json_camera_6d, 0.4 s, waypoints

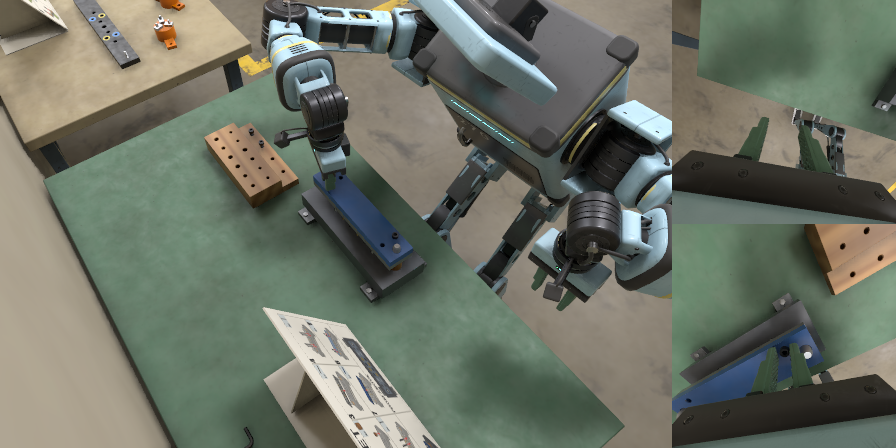R -16 -93 1155, 3 56 83, -30 -78 54, 17. L 370 119 942, 3 57 82, -65 -61 45, 42. Base. Camera 1028, -3 -57 -82
{"right": {"position": [-0.016, -0.093, 1.155], "rotation": [-0.955, 0.261, -0.144, -0.297, -0.784, 0.545], "gripper": 0.017}, "left": {"position": [0.370, 0.119, 0.942], "rotation": [-0.760, 0.545, -0.353, -0.649, -0.611, 0.453], "gripper": 0.042}, "base": [0.000, 0.000, 0.000]}

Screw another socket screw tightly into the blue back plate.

{"right": {"position": [-0.016, -0.092, 1.155], "rotation": [-0.366, 0.779, -0.510, -0.930, -0.286, 0.230], "gripper": 0.017}, "left": {"position": [0.370, 0.119, 0.943], "rotation": [-0.760, 0.546, -0.353, -0.649, -0.611, 0.453], "gripper": 0.042}, "base": [0.000, 0.000, 0.000]}
